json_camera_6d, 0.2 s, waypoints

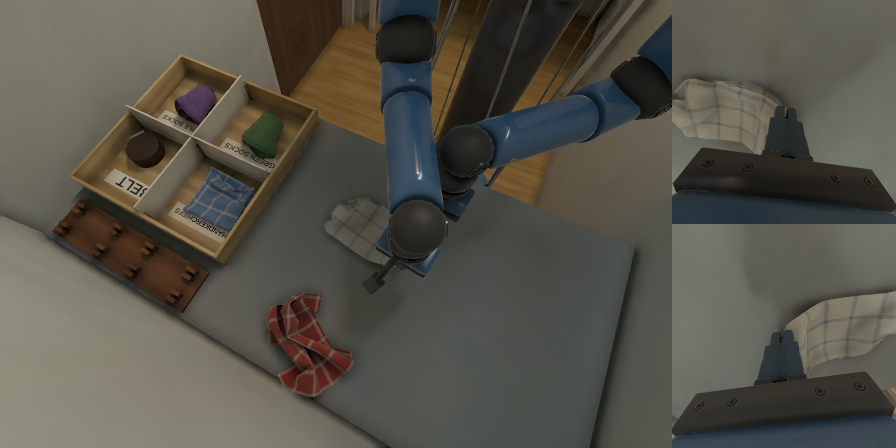R 131 73 664, 9 30 95, -83 -50 24, 3. L 194 -13 697, 1 42 91, 83 51 -25, 2. Base. Camera 731, -4 -37 -93
{"right": {"position": [0.131, 0.073, 0.664], "rotation": [-0.552, 0.808, -0.206, -0.829, -0.504, 0.242], "gripper": 0.003}, "left": {"position": [0.194, -0.013, 0.697], "rotation": [0.563, -0.754, 0.339, 0.826, 0.506, -0.248], "gripper": 0.002}, "base": [0.000, 0.000, 0.000]}

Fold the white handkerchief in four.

{"right": {"position": [0.130, 0.069, 0.653], "rotation": [-0.552, 0.808, -0.206, -0.829, -0.504, 0.242], "gripper": 0.001}, "left": {"position": [0.194, -0.018, 0.685], "rotation": [0.563, -0.754, 0.340, 0.826, 0.506, -0.247], "gripper": 0.005}, "base": [0.000, 0.000, 0.000]}
